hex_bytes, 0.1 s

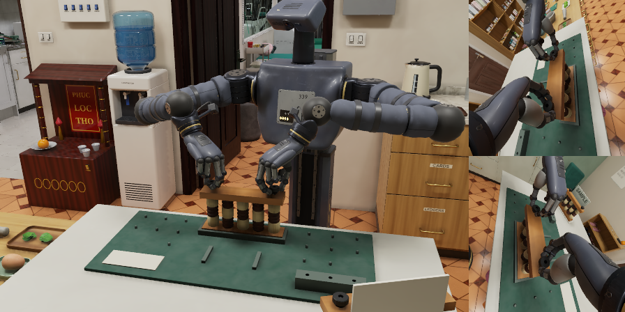R -69 475 1091, -1 100 1, 68 1 -73, 18, tips 14 29 124, 24 62 125, 6 61 125, -10 43 56, -22 42 51. L 95 476 1053, 1 100 0, 96 -1 27, 22, tips 16 -29 124, 23 -66 125, 6 -65 125, -10 -40 66, -22 -39 60. Base. Camera 630, -1 35 94, 100 2 0

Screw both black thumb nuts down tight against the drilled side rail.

7FE7FC7F78037F2A1CF7B8008008008008008008008008008008008008008008008088007FF8027F8A0EF448008008008008008008018117FF800800800800800800800800800
